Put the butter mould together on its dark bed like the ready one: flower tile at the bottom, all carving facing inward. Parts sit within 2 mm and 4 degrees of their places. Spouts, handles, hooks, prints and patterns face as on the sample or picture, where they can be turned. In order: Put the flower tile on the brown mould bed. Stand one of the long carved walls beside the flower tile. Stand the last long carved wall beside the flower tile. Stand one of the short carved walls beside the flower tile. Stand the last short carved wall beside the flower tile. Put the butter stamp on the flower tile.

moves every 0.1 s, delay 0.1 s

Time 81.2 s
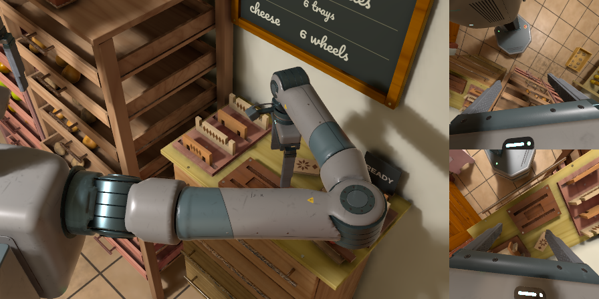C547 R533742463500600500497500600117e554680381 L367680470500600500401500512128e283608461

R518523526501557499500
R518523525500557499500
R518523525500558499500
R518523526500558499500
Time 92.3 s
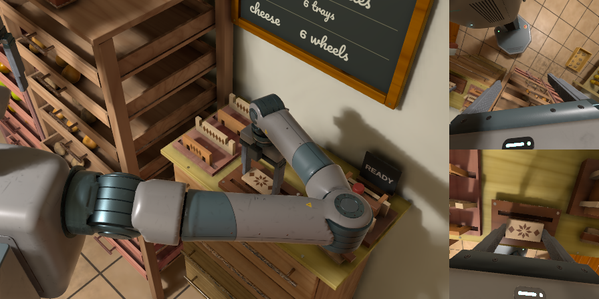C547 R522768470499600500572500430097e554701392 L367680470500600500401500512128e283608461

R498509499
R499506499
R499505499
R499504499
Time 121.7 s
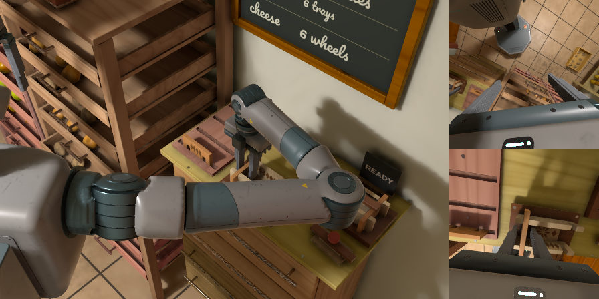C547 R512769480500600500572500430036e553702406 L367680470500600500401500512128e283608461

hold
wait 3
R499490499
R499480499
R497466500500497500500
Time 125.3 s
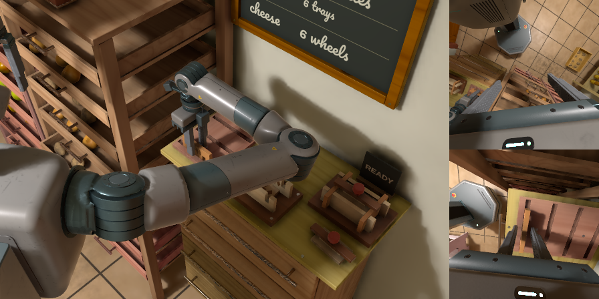C547 R476771504500600500570500572036e537713446 L367680470500600500401500512128e283608461

hold
R499499499500500500464
hold
hold
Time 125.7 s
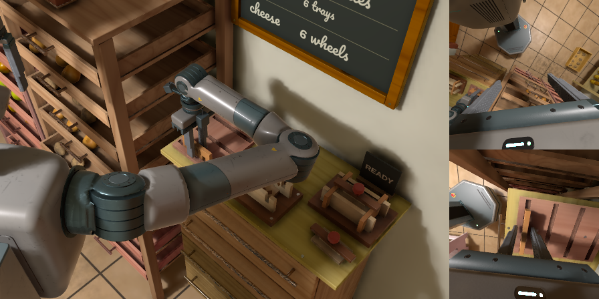C547 R476772504500600500570500572025e537713446 L367680470500600500401500512128e283608461

hold
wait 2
R499491499
R500481499
R505468495500503500500
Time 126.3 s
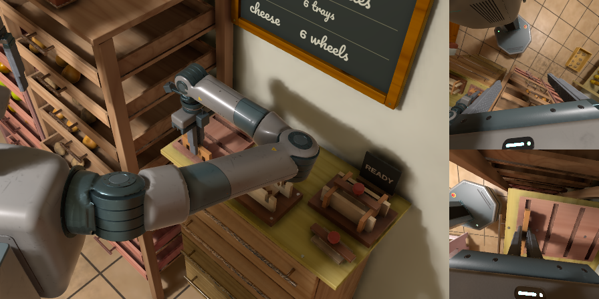C547 R476771504500600500570500572011e537713446 L367680470500600500401500512128e283608461

R512459490500509500500
R525456479500521500500
R537459470500533500500
R547467462500543500500
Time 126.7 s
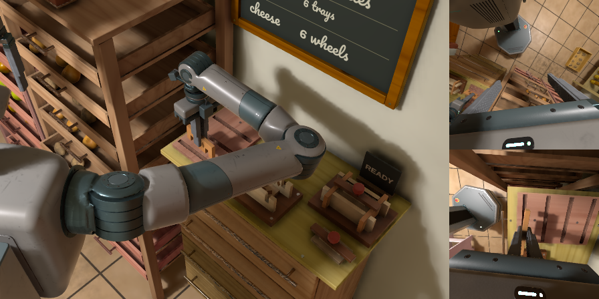C547 R481759500500600500579500562011e539708443 L367680470500600500401500512128e283608461

R553475458500549500500
R555481456499552500500
R556485455499553500500
R556486455499553500500
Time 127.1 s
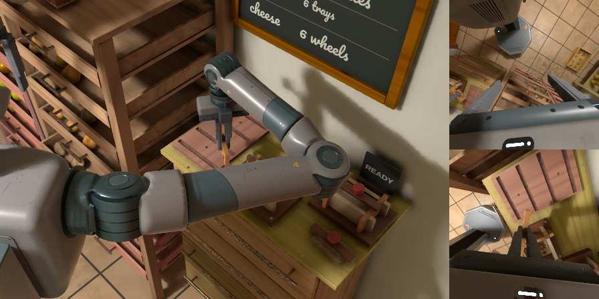C547 R498751487500600500599500512011e549701425 L367680470500600500401500512128e283608461

R556488455500552499500
R555490455499551499500
R554493456499547499500
R549497461500537500500
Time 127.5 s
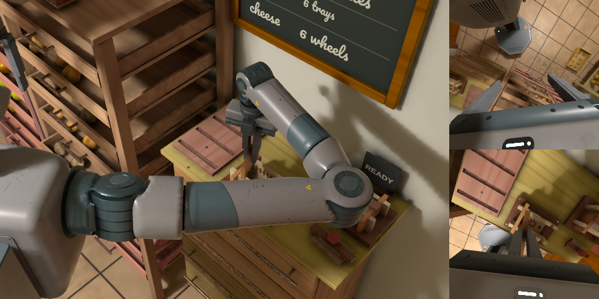C547 R517747473500600500589500455011e554693401 L367680470500600500401500512128e283608461

R542503467500525500500
R529509476500514500500
R518514484
R509514492
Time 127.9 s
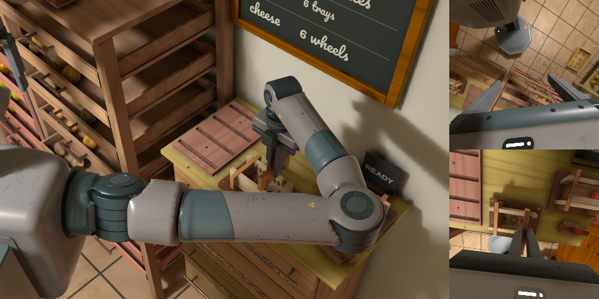C547 R530749462499600500572501431011e554686382 L367680470500600500401500512128e283608461

R503512496
R500507498
hold
hold
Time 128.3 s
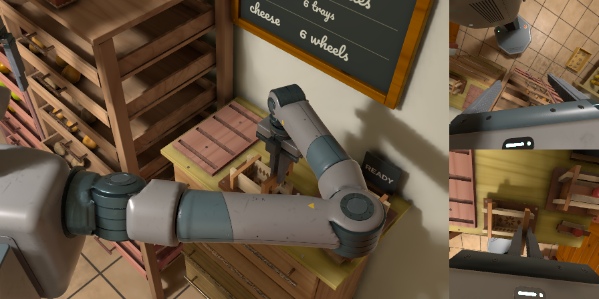C547 R532753461499600500572500430011e554684379 L367680470500600500401500512128e283608461

hold
R498504499
R498510499
R498514499
R499516498
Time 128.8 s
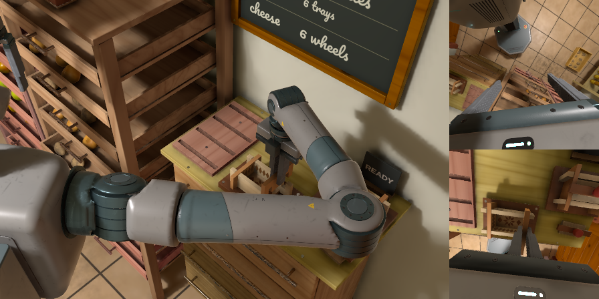C547 R531754461499600500572500430011e554685379 L367680470500600500401500512128e283608461

R500514498
R501513497
R501511497
R501510497
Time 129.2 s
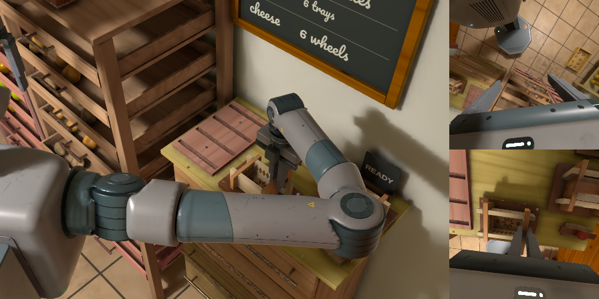C547 R532759461499600500572500430011e554685379 L367680470500600500401500512128e283608461

R500509498
R500509499
hold
hold
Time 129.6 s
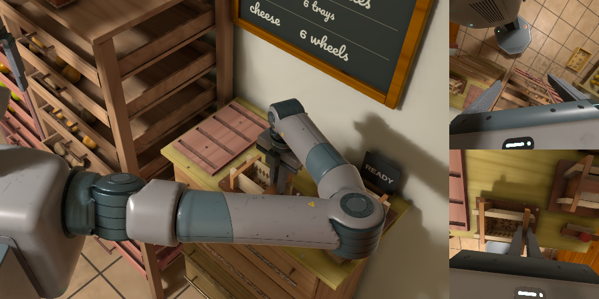C547 R532763460499600500572500430011e554685379 L367680470500600500401500512128e283608461

hold
hold
R499503499
R499508499
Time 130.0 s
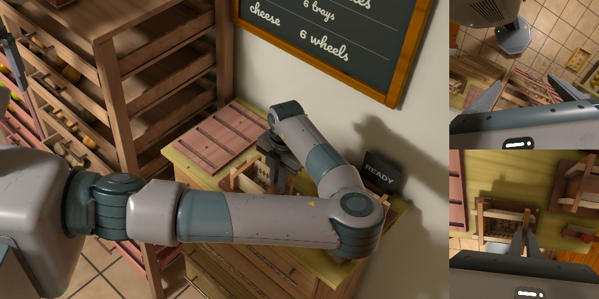C547 R532764460499600500572500430011e554685379 L367680470500600500401500512128e283608461

R499512499
R499512500
R499510500
R499506500
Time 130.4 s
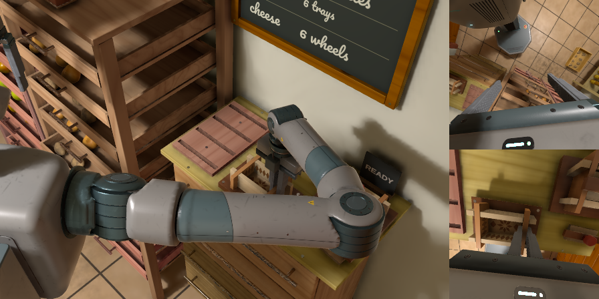C547 R532768460499600500572500430011e554685380 L367680470500600500401500512128e283608461

R499503499
R499502499
hold
hold
R499501499500500500525
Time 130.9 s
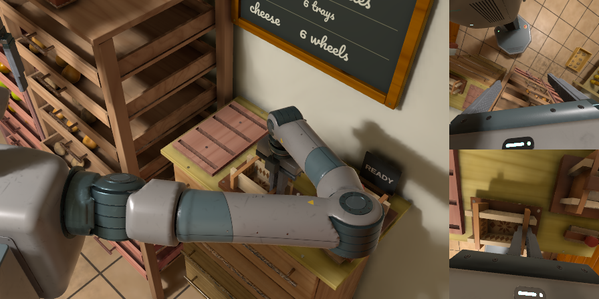C547 R532768460500600500572500430011e554686380 L367680470500600500401500512128e283608461

R499500499
R499499499
hold
hold
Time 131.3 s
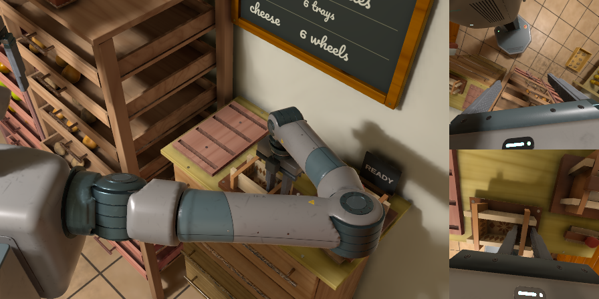C547 R532769461499600500572500430036e554686380 L368680470500600500401500512128e283608461

hold
hold
hold
hold
hold
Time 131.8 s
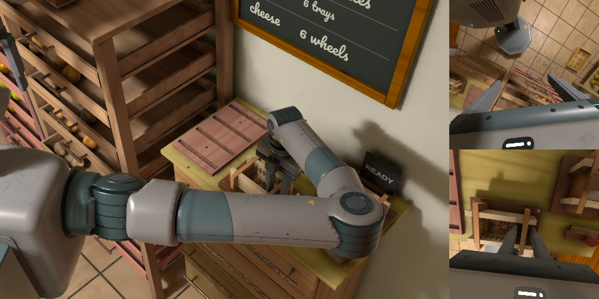C547 R532768460499600500572500430036e554686380 L367680470500600500401500512128e283608461

hold
R499489499
R499479499
R501469498
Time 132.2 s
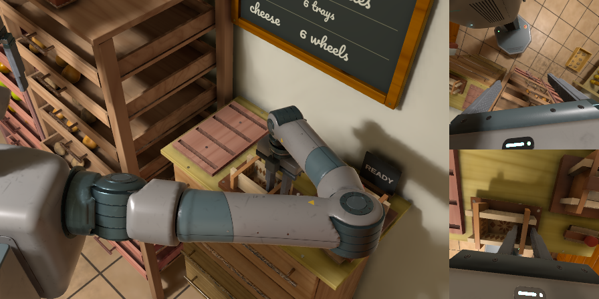C547 R532767460499600500572500430036e554685380 L367680470500600500401500512128e283608461

R504466494500500500505
R514470483500501500500
R526477472500502500508e494484468
R537487461500503500500e491482457
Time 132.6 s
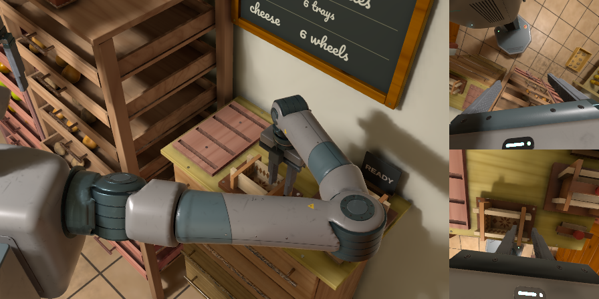C547 R535757458499600500571500430048e554683377 L367680470500600500401500512128e283608461

R543495455500503500506
R546502451500504500500
R547506451500504499500
R544508453500504499500
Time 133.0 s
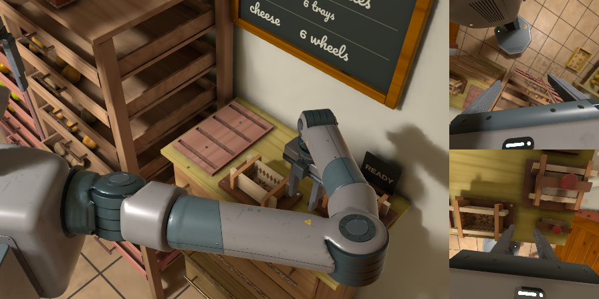C547 R549756444499600500569501427054e550676362 L367680470500600500401500512128e283607461

R541509456500503499500
R535510462
R528511469
R519510479500501499500
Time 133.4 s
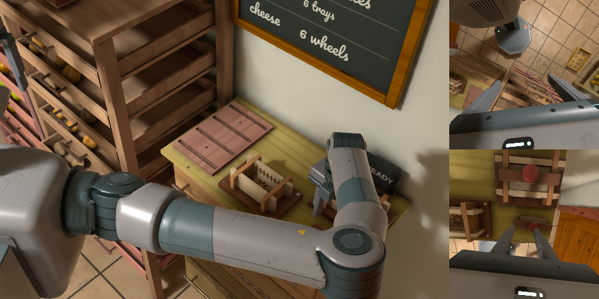C547 R562759430500600500566500425054e545670350 L367680470500600500401500512128e283607461

R512509487
R505506493
hold
hold
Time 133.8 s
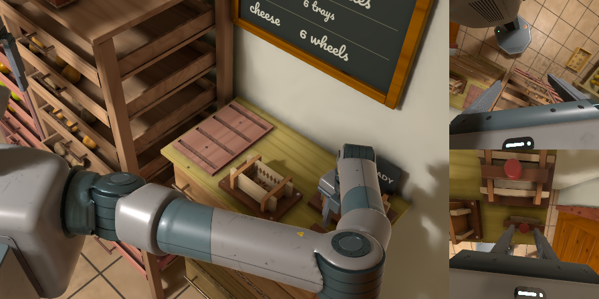C547 R566763426500600500566500425054e544669348 L367680470500600500401500512128e283607461

hold
R498504499
R498510498
R498516498e503508505
R499517499e503507505
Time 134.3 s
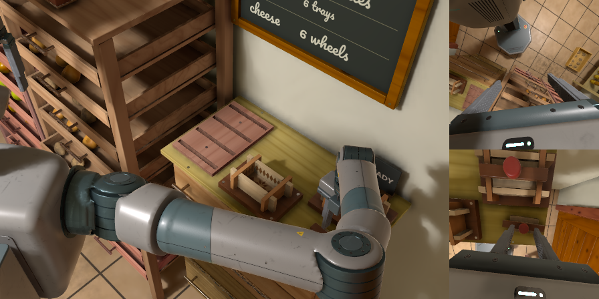C547 R566764425500600500566500425054e544669348 L367680470500600500401500512128e283607461

R499514499
R499509500
hold
R499501499
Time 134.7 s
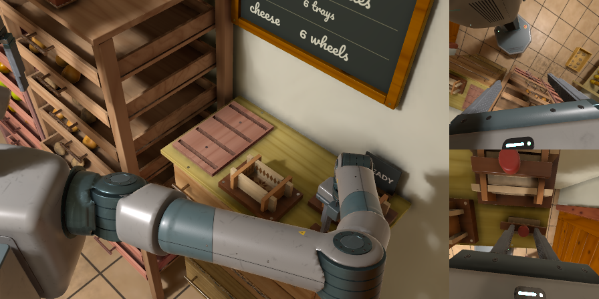C547 R566769425500600500566500425054e545671349 L367680470500600500401500512128e283608461

hold
R499499499500500500460
R499499499500500500460
R499499499500500500460
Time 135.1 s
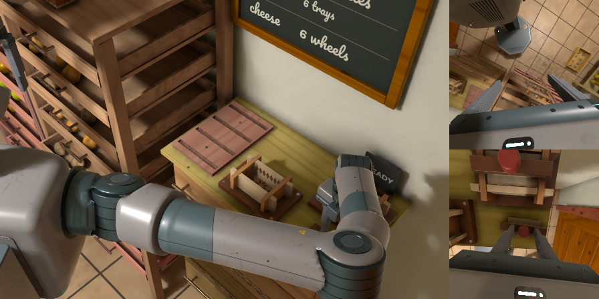C547 R566770425500600500566500425052e545671349 L367680470500600500401500512128e283608461

R499499499500500500471
hold
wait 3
R498489500
R495477503
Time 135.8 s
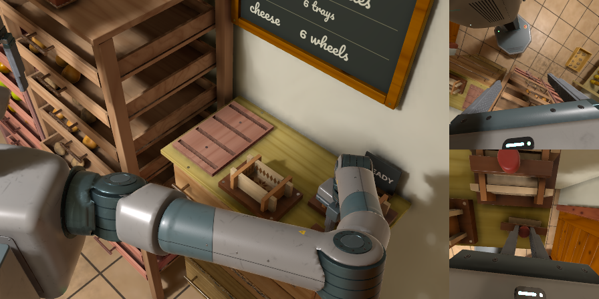C547 R566770425500600500566500425029e545671349 L367680470500600500401500512128e283608461

R487463511500499500500
R477456521
R466457532500498500500
R458462540500497500500e511511523
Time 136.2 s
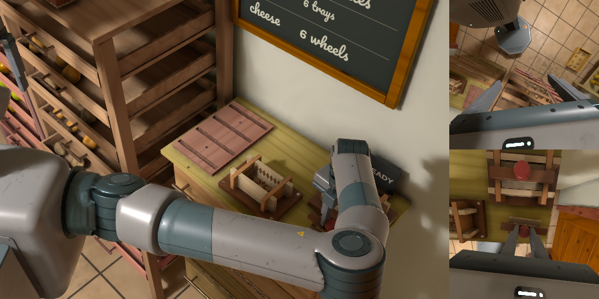C547 R562759429500600500566500425029e544670349 L367680470500600500401500512128e283608461

R453470545500497500500e515517533
R450475548500497500500e517522541
R449478549500497500500
R449481549501497500500
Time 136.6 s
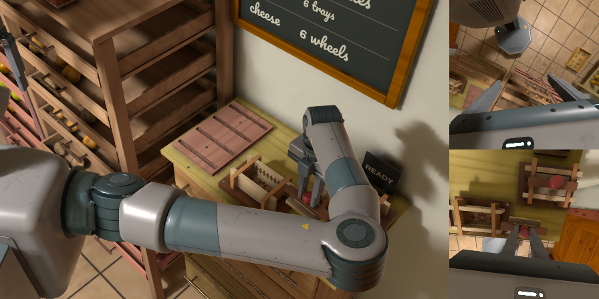C547 R547749445501600500569499427029e549674358 L367680470500600500401500512128e283608461

R449483548
R450487547501498500500
R454492543500498500500
R461499538
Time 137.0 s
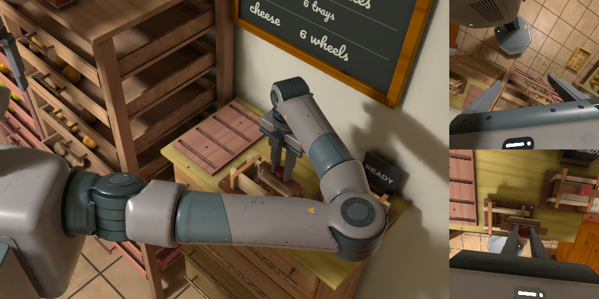C547 R531744461501600500571500429029e554682376 L367680470500600500401500512128e283608461

R471506527
R481511517
R489513507
R495511502
